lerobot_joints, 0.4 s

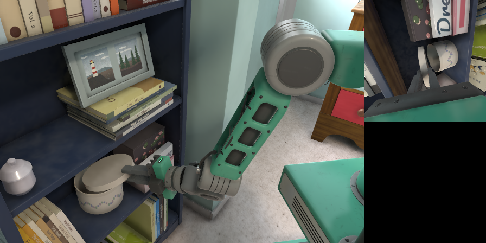R joints -73 42 36 91 31 -57 122, 347 548 554, 54 79 -30, -17 -25 -95, 18. Torso joints 279. Camera -271 509 1152, 81 -15 -56, -16 -99 3
{"j1.pos": -73.0, "j2.pos": 42.4, "j3.pos": 35.6, "j4.pos": 91.2, "j5.pos": 31.3, "j6.pos": -56.6, "j7.pos": 122.3, "grip.pos": 16, "t1.pos": 279.1}

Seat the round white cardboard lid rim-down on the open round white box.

{"j1.pos": -71.9, "j2.pos": 57.4, "j3.pos": 35.1, "j4.pos": 73.3, "j5.pos": 36.8, "j6.pos": -60.0, "j7.pos": 126.1, "grip.pos": 12, "t1.pos": 279.1}
